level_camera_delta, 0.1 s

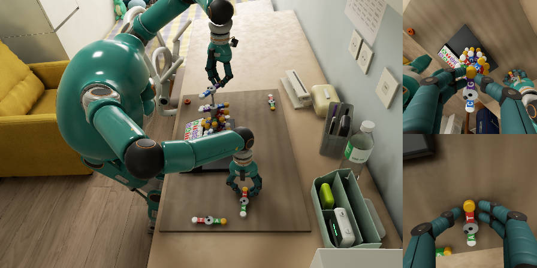R 49 808 534, 2 100 -9, 98 -3 -18, 30, tips 0 -24 145, 12 23 147, -12 23 146. L -6 532 799, -10 100 -1, 67 6 -74, 10, tips 0 15 145, 12 -13 146, -12 -11 147. Base. Camera 1588, -9 69 71, 99 13 0

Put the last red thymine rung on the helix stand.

R500502500500500500501t500500501i500500500m500499500 L501504500500500500490t500485494i500512495m500513495
